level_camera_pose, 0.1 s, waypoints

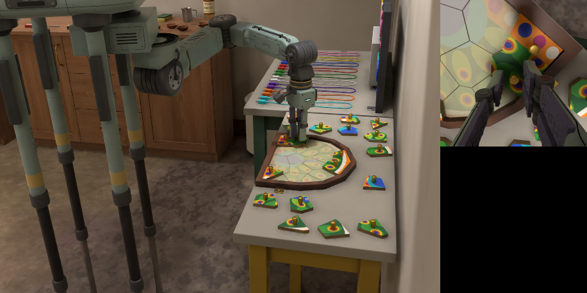R 206 664 1421, 0 100 0, -36 0 93, 24. Base. Camera 707, -2 44 90, 100 5 0
R551666605500600500464500593024 B500500500

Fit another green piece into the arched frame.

R552661607500600500465500594024
